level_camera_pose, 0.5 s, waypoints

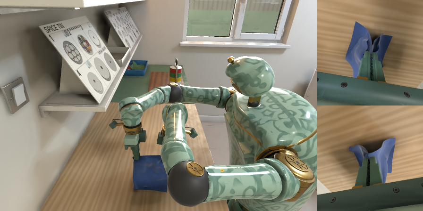R -77 556 615, 8 100 -2, 12 1 99, 3. L 37 561 603, -13 99 3, -13 1 -99, 2. Base. Camera 676, 1 47 88, 100 -2 0
R481639404508600498512501599003 L509640401487599503487501401002 B500500500

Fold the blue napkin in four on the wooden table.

R484630401507600498509501600002 L513630399488599502491501400000
